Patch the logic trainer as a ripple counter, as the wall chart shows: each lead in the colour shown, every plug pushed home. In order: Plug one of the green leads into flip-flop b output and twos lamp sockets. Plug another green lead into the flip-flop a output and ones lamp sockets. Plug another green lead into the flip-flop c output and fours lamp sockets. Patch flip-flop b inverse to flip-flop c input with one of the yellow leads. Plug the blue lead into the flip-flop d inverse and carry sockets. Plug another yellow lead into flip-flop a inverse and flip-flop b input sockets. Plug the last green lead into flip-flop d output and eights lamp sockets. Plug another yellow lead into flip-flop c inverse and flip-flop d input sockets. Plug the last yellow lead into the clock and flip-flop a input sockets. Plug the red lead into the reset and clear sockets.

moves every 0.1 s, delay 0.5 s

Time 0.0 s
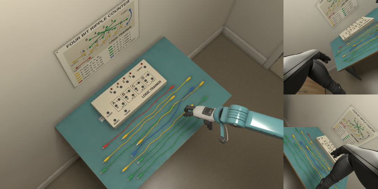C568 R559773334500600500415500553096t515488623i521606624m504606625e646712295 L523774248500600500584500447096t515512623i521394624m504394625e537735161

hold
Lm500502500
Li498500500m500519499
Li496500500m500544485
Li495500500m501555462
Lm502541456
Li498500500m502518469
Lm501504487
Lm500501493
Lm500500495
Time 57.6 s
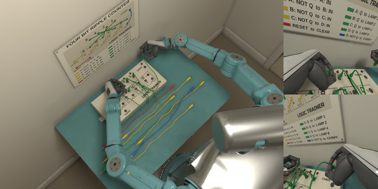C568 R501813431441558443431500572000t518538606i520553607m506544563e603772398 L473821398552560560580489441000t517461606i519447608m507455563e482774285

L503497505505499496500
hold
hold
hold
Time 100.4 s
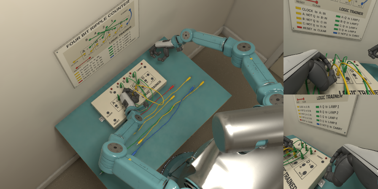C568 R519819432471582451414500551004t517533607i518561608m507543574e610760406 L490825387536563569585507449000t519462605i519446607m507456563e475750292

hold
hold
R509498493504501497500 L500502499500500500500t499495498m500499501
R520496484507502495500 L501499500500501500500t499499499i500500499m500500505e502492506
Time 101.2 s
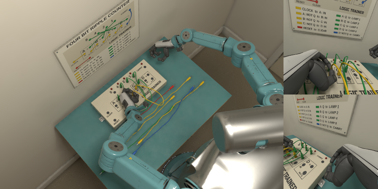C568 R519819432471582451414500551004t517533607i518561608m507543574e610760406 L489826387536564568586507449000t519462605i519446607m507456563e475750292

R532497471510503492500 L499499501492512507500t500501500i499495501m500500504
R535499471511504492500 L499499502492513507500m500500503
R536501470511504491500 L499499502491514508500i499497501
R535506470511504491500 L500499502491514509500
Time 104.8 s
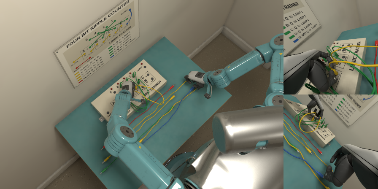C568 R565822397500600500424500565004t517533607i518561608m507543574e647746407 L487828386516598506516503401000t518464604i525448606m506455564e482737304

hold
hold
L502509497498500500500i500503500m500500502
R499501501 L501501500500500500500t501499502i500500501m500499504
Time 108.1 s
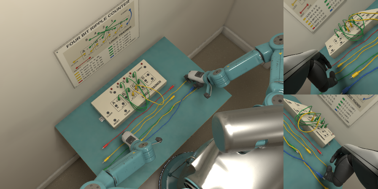C568 R565822397500600500424500565004t517533607i518561608m507543574e647746407 L488822320500600501575501434004t518467606i518439607m506457575e462742255

hold
hold
R501500499
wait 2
R511510505500502500500
R522520510500503500500
R529527515500504500500
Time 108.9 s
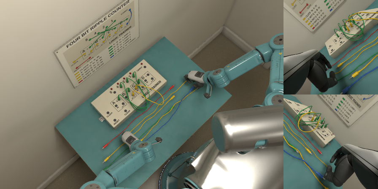C568 R565822397500600500424500565004t517533607i518561608m507543574e647746407 L488822320500600500575500434004t518467606i518439607m506457575e462742255

R531529516500504500500
R525528513500503500500
R516526508500502500500
R508526504
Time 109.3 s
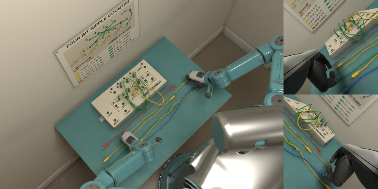C568 R568825398500600500425500566004t517533607i518561608m507543574e649746406 L488822320500600500575500434004t518467606i518439607m506457575e462742255

R503524500500501500500e489509503
R503515495500504500500
R505506491500506500500
R507502488500506500500
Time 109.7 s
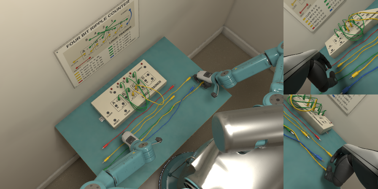C568 R579837405500600500428500569004t517533607i518561608m507543574e657748402 L488822320500600500575500434004t518467606i518439607m506457575e462742255

R507500489500506500500
R507500489500507499500i500499500
R507500489500507500500
R506500488500507500500
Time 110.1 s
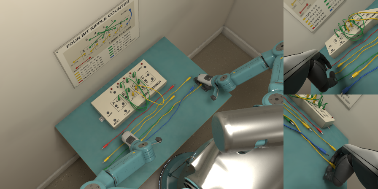C568 R581845404500600500431500572004t517533607i518561608m507543574e654752403 L488822320500600500575500434004t518467606i518439607m506457575e462742255

R506500488500507500500
R505500488500507500500
R505500488500507500500
R504501488500506500500
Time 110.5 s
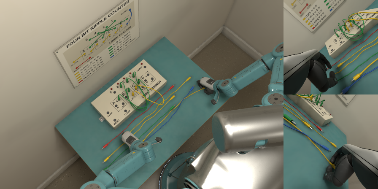C568 R585845399500600500439500579004t517533607i518561608m507543574e655753402 L488822320500600500575500434004t518467606i518439607m506457575e462742255

R504500488500506500500
R504500488500507499500
R504500488500507499500
R503500488500507500500
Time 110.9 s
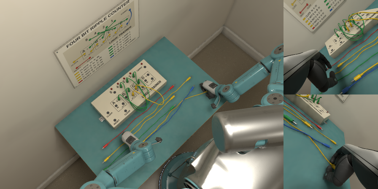C568 R587845393500600500448500586004t517533607i518561608m507543574e654757401 L488822320500600500575500434004t518467606i518439607m506457575e462742255

R503499489500506500500
R501491493500504500500
R498483499e500493503
R492482505500496500500e501488504
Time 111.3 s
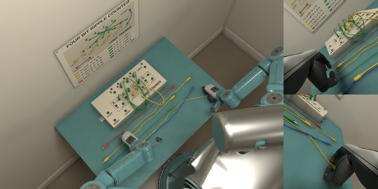C568 R589845389500600500456500590004t517533607i518561608m507543574e653759401 L488822320500600500575500434004t518467606i518439607m506457575e462742255

R484484509500490500500e500487504
R477487512500486500500
R473490514500483500500 L500500500
R471491515500482500500
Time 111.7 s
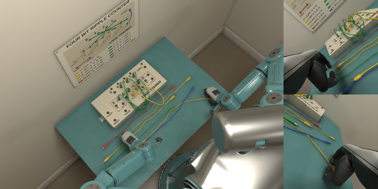C568 R590842385500600500463500593004t517533607i518561608m507543574e651762401 L488822320500600500575500434004t518467606i518439607m506457575e462742255

R471490515500482500500
R473491513500484500500
R477492511500486500500
R483494509500489501500
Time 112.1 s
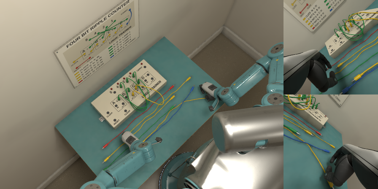C568 R582836389500600500449500586004t517533607i518561608m507543574e651756403 L488822320500600500575500434004t518467606i518439607m506457575e462742255

R489496506500493501500
R495498502
hold
hold
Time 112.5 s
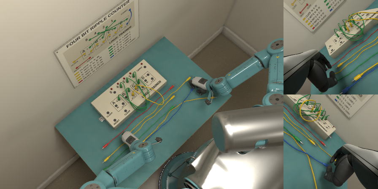C568 R570832395501600500429500570004t517533607i518561608m507543574e648752405 L488822320500600500575500434004t518467606i518439607m506457575e462742255

hold
hold
R501505500499496500500e500497501 L506513494500501500500
R502510500499491500500 L511526488500502500500e503524496
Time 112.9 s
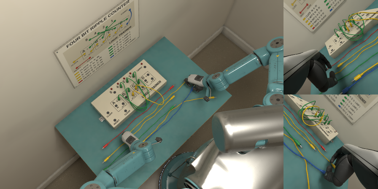C568 R566831397500600500423500564004t517533607i518561608m507543574e647751406 L488822320500600500575500434004t518467606i518439607m506457575e462742255

R503515500500489500500 L514534485500503500500e505532493
R503518500500490500500 L513537485e507534492
R502522500501494501500 L509535490500501501500e508532493
R500525499 L503529496501501501500
R500521499 L501522499
R500515500 L500515500
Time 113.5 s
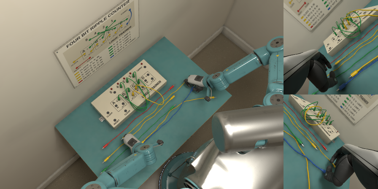C568 R566833397500600499419500559004t517533607i518561608m507543574e647750406 L490828318500600500574500433004t518467606i518439607m506457575e462747255

L500507500
R500502500
Li500500501
R500501500500499500500t500502500i500498500 Lt500498501i500502501
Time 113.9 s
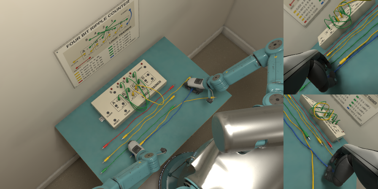C568 R567842396499600501414499551004t517533607i518561608m507543574e646754405 L494842314499600501572501431004t518467606i518439607m506457575e466760252

Rt500504500i500496500 Lt500495501i500504501
R500501500500500500500 Li500505500
Rt500503500i500496500 Lt500497500i500505500
Rt500502500i500496500 Li500505500
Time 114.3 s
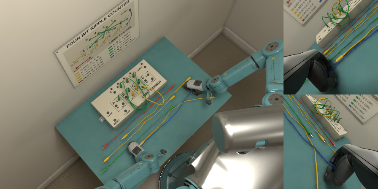C568 R567846396499600501414499551004t517533606i518560607m507543574e645756405 L494846314499600501572502431004t517467606i518440607m506457575e466762252

Ri500496500 Lt500499500i500505500
Rt500499500i500500501 Lt500502499i500501499
Rt500500499i500499499 Lt501497498i501504498m500500498
Rt501504498i501496498m500500497 Lt501494497i501506497m501500497
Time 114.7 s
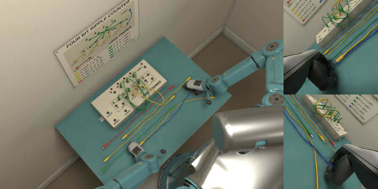C568 R567846396499600501413499550000t517536606i518558607m507543574e645756405 L494846314499600501572502431000t517463607i518442608m506457574e466762252

Rt501506497i501494497 Li501507497m501500497
Rm500500497 Lt501494497m500500497
Ri501495498m500500497 Lm500500497
Rm500500497 Lm500500497
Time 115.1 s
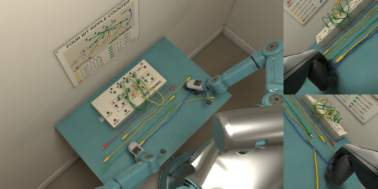C568 R567846396499600501414498550000t517537606i519555608m507543574e645756405 L494846314499600501572502431000t517463607i519445608m506457574e466762252

Rm500500497 Lm500500497
Rt501505498i501495498m500500497 Lm500500497
R500499501m500500497 L500499501
R497490504499501501500 L497490504501500499500m500500497
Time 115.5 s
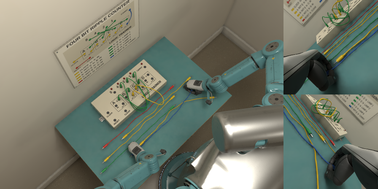C568 R567846396499600501414499550000t518538605i519553606m507544571e645756405 L494846314499600501572502431000t518462606i519447607m506457570e466762252

R493479507497501502500m500500497 L495479509503500497500
R490474510496502503500 L498474517505500494500e495483497
R489474512495503504500 L501474527507500493500m500499498e495485503
R488475514493503505500t500506497i500494497m500501499 L505475536509501491500e497489510
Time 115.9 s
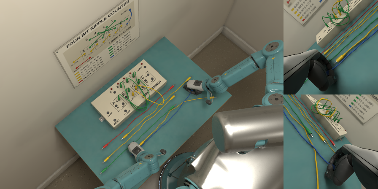C568 R567846396499600500414499550000t518538606i519553607m507544568e645756405 L494846314499600501572502431000t518462606i519447607m507457567e466762252

R487475516492503506500 L508475542510501490500e498491513
R486475516492504506500 L509474544510501489500e500493516
R486475516493504506500 L509475544510501489500e501495518
R486476516493503506500 L510476544510500490500e501497518
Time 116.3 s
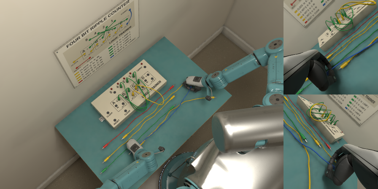C568 R564839399496600497415498552000t518538606i520553607m507544564e647752405 L493839318503600505572501431000t518462606i519447607m507457564e465757251

R485477516492503506500 L510477545510500490500e502498520
R485480517492504506500 L512480545510501490500e504501522
R484484518493504506500 L513484546510501490500e506505523
R483488519493503506500 L515488547510500490500e509509526
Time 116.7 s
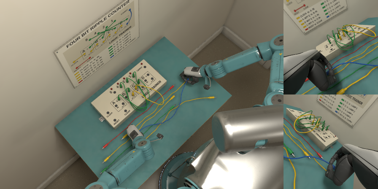C568 R558827405488598486417498556000t517538606i519553607m507545563e648746406 L496827336518597519572501430000t518462606i519447607m507456563e464753256

R483492519493503505500 L517491547510500490500e511512528
R482494520493503505500 L518494547510501490500e514515529
R482495521493504505500 L519495548509501491500
R481495521494504505500 L519496548509500491500
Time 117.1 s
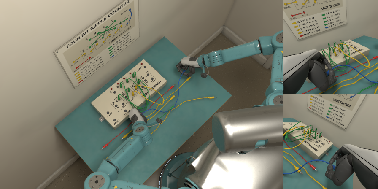C568 R551817412477594475421497562000t517538606i519553607m507545563e646740408 L502817358534588534571500430000t518462606i519447607m507456563e465753268

R481495521494504505500 L519496547509500491500
R482496521493503506500 L519497547509500491500e526516529
R482498520493503506500 L519498547509500491500e529515530
R484506518494503505500 L515503542508500492500e530517526
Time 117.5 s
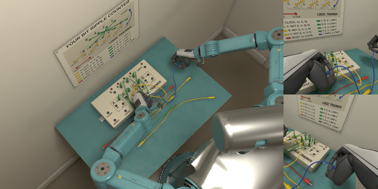C568 R544813419470589467424498565000t517538606i519553607m507545563e640738409 L509813377545578544570500429000t518462606i519447607m507456563e469757277

R485514515495502504500 L510509534507500494500e530518520
R490524510497502503500 L503514521505500496500
R494530506498502502500 L498518510503500498500
R496527504 L497516504502499499500
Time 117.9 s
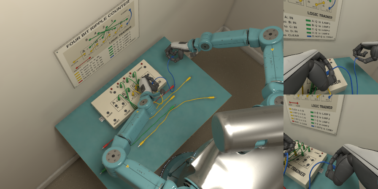C568 R535811428461583460427499569000t517538606i519553607m507545563e633741410 L517810398555564553570499428000t518462606i519447607m507456563e479764291

R497519503 L497512503
R499510501
L500502500500500500500
hold
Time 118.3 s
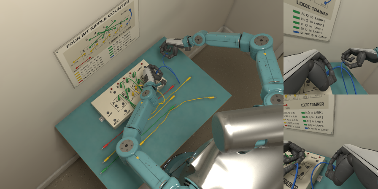C568 R528816434455577455430500571000t517538606i519553607m507545563e627753409 L522813413561553558569499428000t518462606i519447607m507456563e490770300

hold
hold
hold
hold
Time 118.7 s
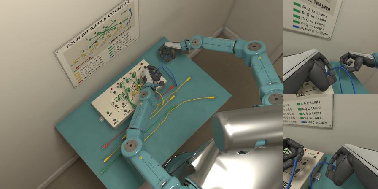C568 R527825435454577455430501572000t517538606i519553607m507545563e623760407 L521818415562552560570500428000t518462606i519447607m507456563e494774301

hold
hold
L499509502502500498500
L499517503504500496500
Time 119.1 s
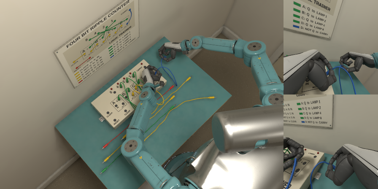C568 R527825435454577455431501572000t517538606i519553607m507545563e623760407 L521818415562551560570500428000t518462606i519447607m507456563e494774301

L499517502
L499511500
L499508499
L499507499
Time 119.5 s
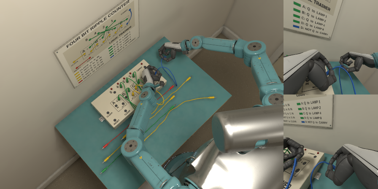C568 R527825435454577455431500572000t517538606i519553607m507545563e623760407 L521818415562552560570500428000t518462606i519447607m507456563e494774301

L499505499
hold
L498500499
L496499498
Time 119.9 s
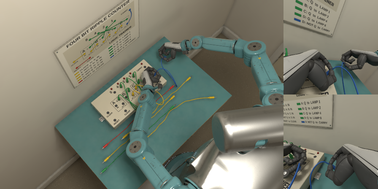C568 R527825435454577455431500572000t517538606i519553607m507545563e623760407 L520824416563547561569500428000t518462606i519447607m507456563e500779301

L493497496498500500500
L492497494495500501500
L491497494494500502500t500497499i501503499m500500501
L491499493494500502500i501504498m500500502
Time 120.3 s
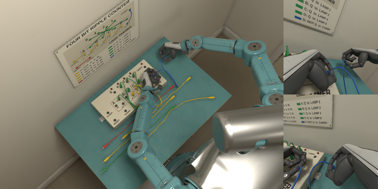C568 R527825435454577455431500572000t517538606i519553607m507545563e623760407 L520826415563547561569500428000t518462606i519447607m507456563e501780301

L492503494496500502500
L494506496497500502500t500495498i501505497
L496508497494501505500
L497509496491501508500t500494497i501506496m500500499
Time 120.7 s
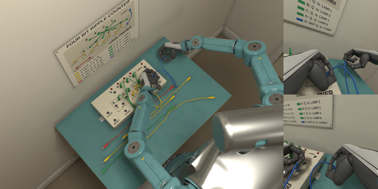C568 R527825435454577455431500572000t517538606i519553607m507545563e623760407 L518824414563550560570498428000t518462605i519447608m507456563e497777300

R500500501 L498506497493500507500e497481510
L498506498e500491506
Le501499502
hold
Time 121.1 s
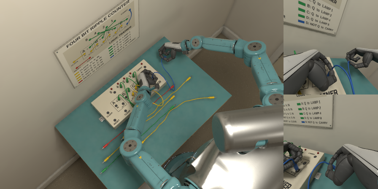C568 R527825435454577455431500572000t517538606i519553607m507545563e623760407 L515824412562555557570496428000t518462606i520447608m507456564e493772300

hold
hold
hold
hold
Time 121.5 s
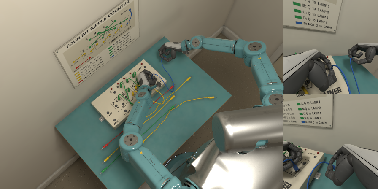C568 R527825435454577455431500572000t517538606i519553607m507545563e623760407 L515826411557564551570495428000t518462606i520447607m507456564e491765304

hold
hold
hold
L499502499i500505497
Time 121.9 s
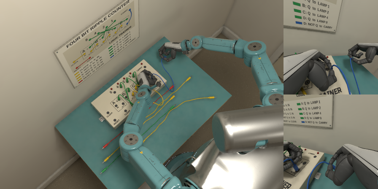C568 R527825435454577455431500572000t517538606i519553607m507545563e623760407 L515826411557564551570495428000t518463605i520447607m507456564e491765304

L500500500499500501500t500499499i500500499m500500504
L500498501496501506500t499503500i499494500m500500506
L500497501491501511500t500505501i499492500m500500506
L501496501489501514500t500505501i498493500m500500506e508471518
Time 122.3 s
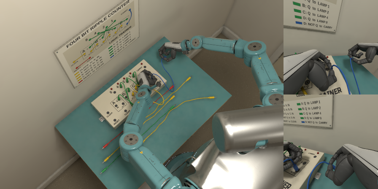C568 R527825435454577455431500572000t517538606i519553607m507545563e623760407 L515826411557564551570495428000t518463605i520447607m507456564e491765304

L500497501488500515500t500503501i499497500m500500505e510479515
L501499500487500515500e513488513
L501499500487501514500t500497500i500502500e514494511
L502499501488501514500t500495500i500505500e516499510
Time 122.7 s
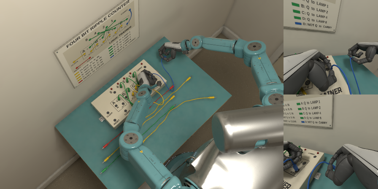C568 R527825435454577455431500572000t517538606i519553607m507545563e623760407 L514826411555568549569496428000t518463605i520445607m507456567e491762305

L502501501488501515500e520504510
L501501501488500515500i501505500e523506510
L501500500489500514500i501505500e524506510
L501500500493500508500t500504500i501505500
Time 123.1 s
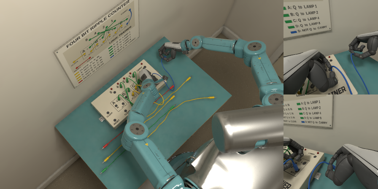C568 R527825435454577455431501572000t517538606i519553607m507545563e623760407 L513825410539585535570498429005t518468606i518438607m507456573e495753312

L500501500498500503500t500502500i500501500e506506501
L500506499t500497498i500503498m500500499e502509498
L501511499t501492496i501505496m500500497e503511498
L501514498t501494497i501505498e504512498
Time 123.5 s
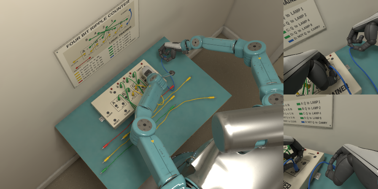C568 R527825435454577455431500572000t517538606i519553607m507545563e624760407 L513826410520596518569499428000t518463607i518443608m507456574e503754317

L501518497t500496499i500503499m500500497e506513498
L501520497m500500497e507513498
L502519498e507513498
L502518497
